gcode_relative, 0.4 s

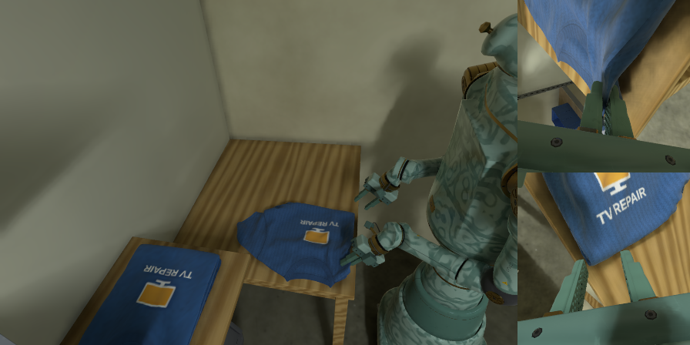R 334 -123 139, 57 -1 -82, 80 -21 56, 39. L 380 91 49, 72 19 -67, -68 -1 -73, 5. Base. Camera 391 760 1042, 27 -72 -64, -96 -25 -12

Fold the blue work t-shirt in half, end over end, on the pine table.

T1 G91 G1 X25.1 Y3.7 Z24.9 A6.0 B-0.2 C-8.7 S38.9
T2 G91 G1 X-0.4 Y0.4 Z2.1 A-0.7 B3.1 C-0.4 S3.0
